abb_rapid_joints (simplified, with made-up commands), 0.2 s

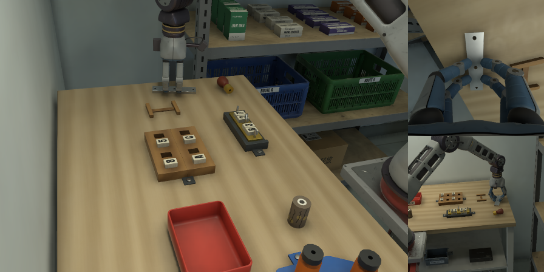R joints 56 48 80 0 52 -131, 680 -550 818, 0 -1 -100, 25 97 0, 14, tips 18 -14 144, 18 16 145, -18 16 145, -18 -17 145. Torso joints 333. Base. Camera 913 366 1299, -29 -77 -57, -95 31 6
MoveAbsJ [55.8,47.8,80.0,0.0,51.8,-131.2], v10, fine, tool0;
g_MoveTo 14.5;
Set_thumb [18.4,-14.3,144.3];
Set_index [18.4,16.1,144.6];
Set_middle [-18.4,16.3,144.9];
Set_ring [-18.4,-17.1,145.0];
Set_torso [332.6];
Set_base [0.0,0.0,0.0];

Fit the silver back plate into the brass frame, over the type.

MoveAbsJ [55.8,46.8,79.8,-0.1,53.1,-131.1], v50, fine, tool0;
g_MoveTo 0.0;
Set_thumb [18.4,8.1,131.9];
Set_index [18.4,-18.9,122.6];
Set_middle [-18.4,-20.7,121.9];
Set_ring [-18.4,20.9,122.0];
Set_base [0.0,-0.1,0.0];
